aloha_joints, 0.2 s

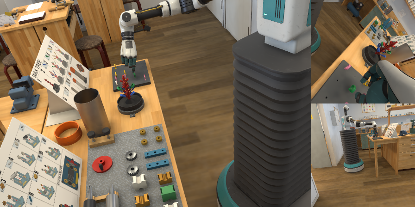R joints 9 65 69 100 -78 -92, 386 -570 924, 16 -7 -99, 41 91 0, 13, tips 15 27 124, 15 66 126, 6 43 74, -10 40 66, -21 39 60. Torso joints 413. Base. Camera 870 633 1657, -34 -72 -60, -83 53 -16
[0.162, 1.138, 1.208, 1.748, -1.370, -1.599, 0.14, 0.015, 0.027, 0.124, 0.015, 0.066, 0.126, 0.006, 0.043, 0.074, -0.010, 0.040, 0.066, -0.021, 0.039, 0.060, 0.413, 0.000, 0.000, 0.000]

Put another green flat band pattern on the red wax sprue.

[0.175, 1.121, 1.189, 1.732, -1.383, -1.613, 0.14, 0.015, 0.027, 0.124, 0.015, 0.066, 0.125, 0.006, 0.043, 0.074, -0.010, 0.040, 0.065, -0.021, 0.039, 0.059, 0.413, 0.000, 0.000, 0.000]
